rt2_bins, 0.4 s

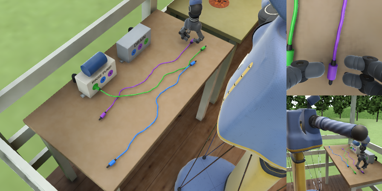R 458 -601 40, -1 -7 -100, 99 -15 0, 28, tips 0 -26 158, 15 24 160, -15 25 160. Base. Camera 240 773 1274, 22 -55 -81, -93 -37 0

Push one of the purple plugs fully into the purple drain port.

0 123 118 124 128 128 128 208 128 128 128 128 128 128 128 128 128 128 128 128
